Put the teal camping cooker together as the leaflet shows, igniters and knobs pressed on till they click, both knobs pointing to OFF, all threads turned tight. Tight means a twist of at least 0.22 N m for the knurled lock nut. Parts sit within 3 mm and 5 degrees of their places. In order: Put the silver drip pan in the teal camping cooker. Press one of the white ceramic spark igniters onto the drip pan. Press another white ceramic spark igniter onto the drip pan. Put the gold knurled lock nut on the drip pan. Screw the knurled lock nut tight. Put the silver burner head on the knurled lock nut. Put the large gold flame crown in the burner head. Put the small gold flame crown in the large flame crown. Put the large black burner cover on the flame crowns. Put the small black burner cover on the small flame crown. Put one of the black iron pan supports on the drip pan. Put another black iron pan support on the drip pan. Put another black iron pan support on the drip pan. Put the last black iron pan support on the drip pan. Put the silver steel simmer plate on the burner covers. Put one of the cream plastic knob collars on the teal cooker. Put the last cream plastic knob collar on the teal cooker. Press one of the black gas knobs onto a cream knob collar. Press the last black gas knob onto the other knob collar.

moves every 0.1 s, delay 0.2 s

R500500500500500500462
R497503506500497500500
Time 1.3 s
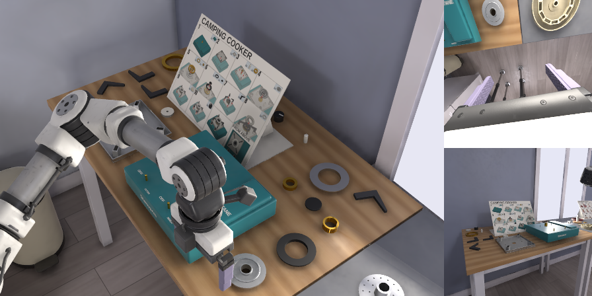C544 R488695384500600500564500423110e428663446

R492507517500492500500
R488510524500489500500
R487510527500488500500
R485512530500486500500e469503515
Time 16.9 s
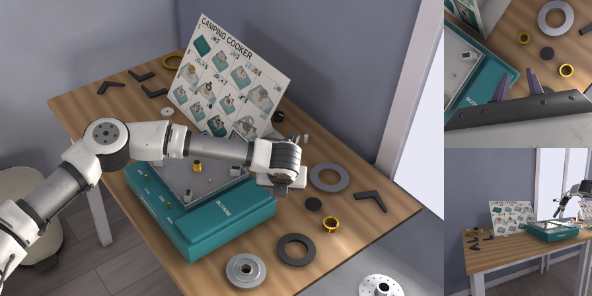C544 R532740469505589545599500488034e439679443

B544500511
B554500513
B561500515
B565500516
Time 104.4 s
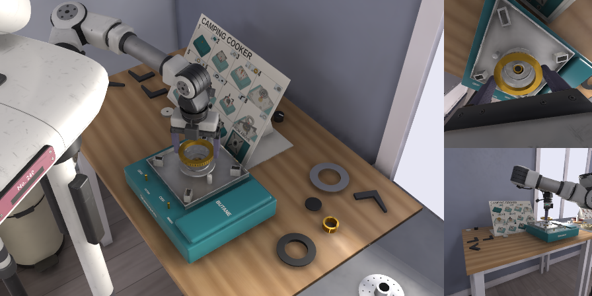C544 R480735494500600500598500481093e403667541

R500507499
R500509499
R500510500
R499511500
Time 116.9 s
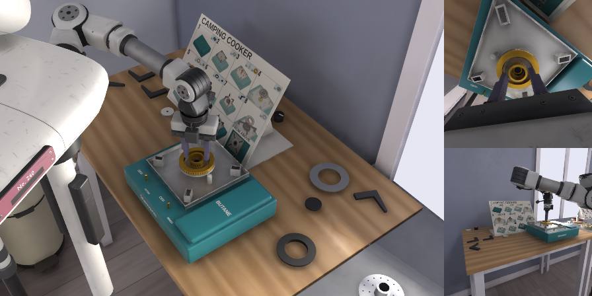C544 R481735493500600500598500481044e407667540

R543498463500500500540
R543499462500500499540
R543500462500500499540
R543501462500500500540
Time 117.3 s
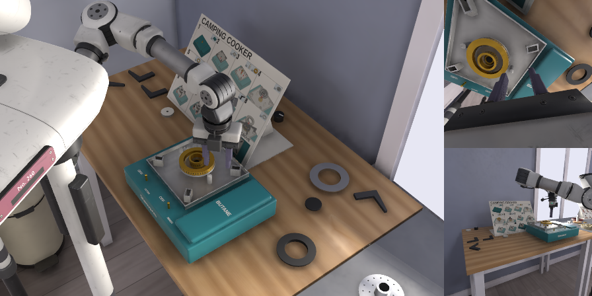C544 R498733479500600500598500481048e432665535

R543500463500500500540
R543500463
R543501462
R543506463
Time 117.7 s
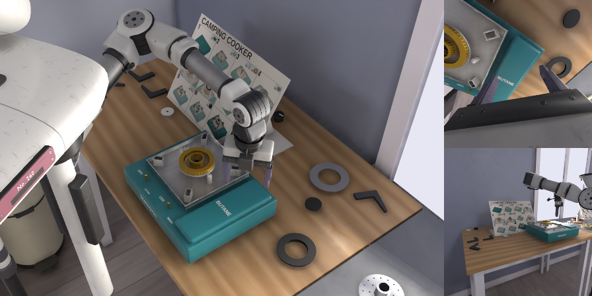C544 R516733464499600500598501482101e454666523

R541511464
R536521469
R529530475
R520535484
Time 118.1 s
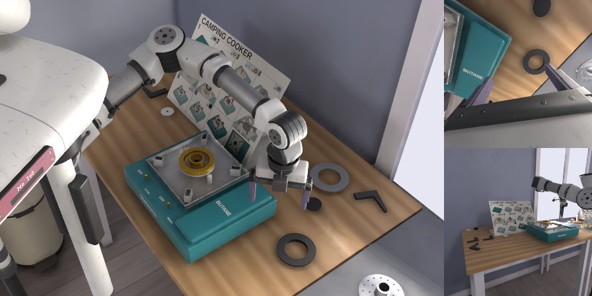C544 R534736448499600500598501481110e471670509

R513535490
R508535495
R505534496
R502530498
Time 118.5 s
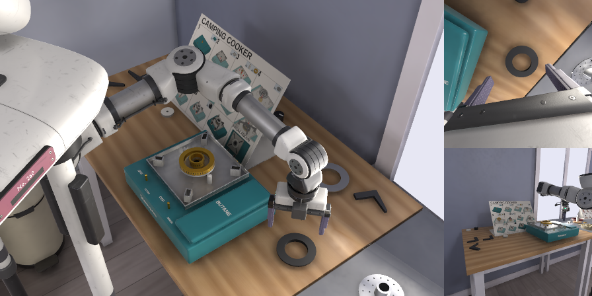C544 R541748442499600500598501482110e477677503

R501524499
R501513500
R500505500
hold
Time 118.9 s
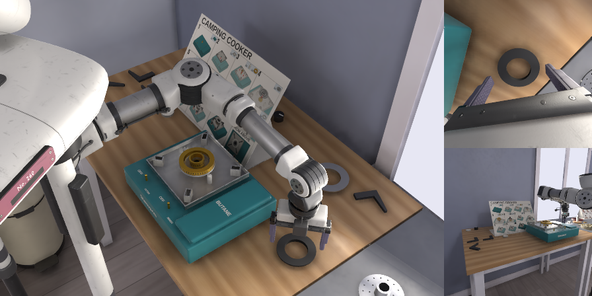C544 R543761441500600500598500482110e479684502

hold
R500506500
R500512500500501499500
R500514500
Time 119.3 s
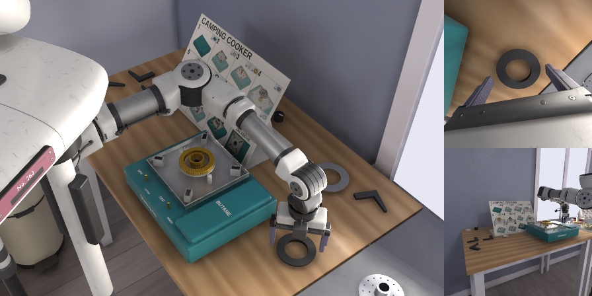C544 R543762441500600500598500482110e479684502

R500512500
R500507500
R500503500
hold
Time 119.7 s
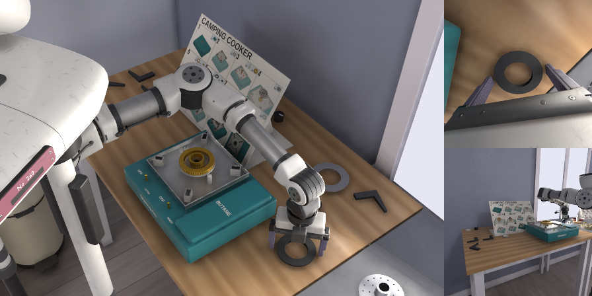C544 R543767441501600500598499481110e480687502

R500501500500500500460
R500501500500500500460
R500500500500500500460
hold
R500500500500500500460
R500500500500500500490
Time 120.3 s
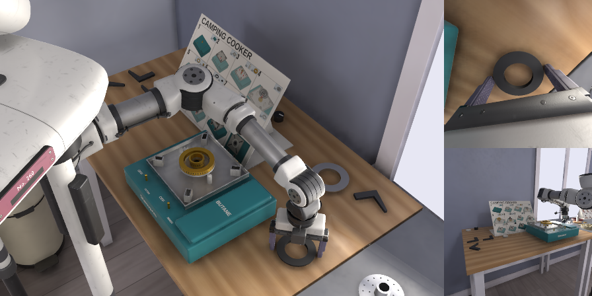C544 R543767441500600500598500481100e480687502

R500500500500500500490
R500500500500500500490
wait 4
R500490500
R500478500
R500467500
R499461501
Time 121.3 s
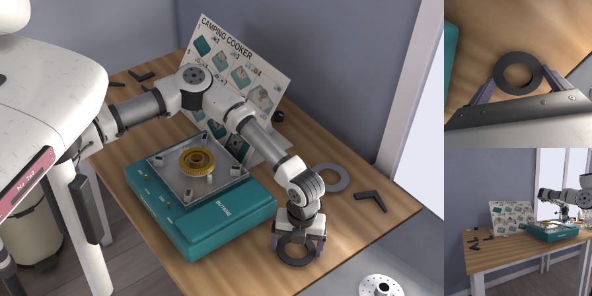C544 R543766441500600500598500481097e479687502

R495456505
R489453510
R480457518
R472466525
